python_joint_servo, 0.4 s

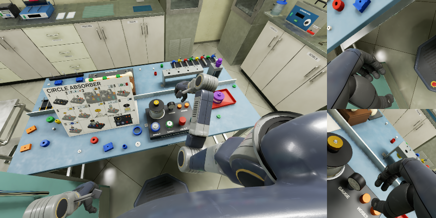R joints -23 22 46 104 6 -89 -36, 493 -253 177, 0 0 -100, 98 20 0, 21, tips 15 29 124, 24 65 125, 6 65 125, -10 40 66, -22 39 59. L joints -26 -51 27 133 19 -76 7, 157 252 93, -47 0 -88, -88 0 47, 40, tips 15 -19 124, 21 -74 125, 4 -74 126, -12 -75 122, -27 -77 109. Torso joints 739. Base. Head -18 56. Camera 99 -22 738, 53 -17 -83, -31 -95 0
right.servo_j([-0.401, 0.380, 0.809, 1.816, 0.099, -1.548, -0.620])
right.gripper.move(0.021)
right.move_thumb(0.015, 0.029, 0.124)
right.move_index(0.024, 0.065, 0.125)
right.move_middle(0.006, 0.065, 0.125)
right.move_ring(-0.010, 0.040, 0.066)
right.move_little(-0.022, 0.039, 0.059)
left.servo_j([-0.448, -0.896, 0.463, 2.324, 0.337, -1.330, 0.121])
left.gripper.move(0.040)
left.move_thumb(0.015, -0.019, 0.124)
left.move_index(0.021, -0.074, 0.125)
left.move_middle(0.004, -0.074, 0.126)
left.move_ring(-0.012, -0.075, 0.122)
left.move_little(-0.027, -0.077, 0.109)
torso.move(0.739)
base.move(0.000, 0.000, 0.000)
head.move(-0.319, 0.983)

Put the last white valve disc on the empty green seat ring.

right.servo_j([-0.654, 0.315, 0.693, 1.948, -0.061, -1.552, -0.246])
right.move_index(0.024, 0.066, 0.125)
right.move_ring(-0.010, 0.040, 0.065)
right.move_little(-0.021, 0.039, 0.059)
left.move_thumb(0.015, -0.019, 0.125)
left.move_index(0.021, -0.074, 0.126)
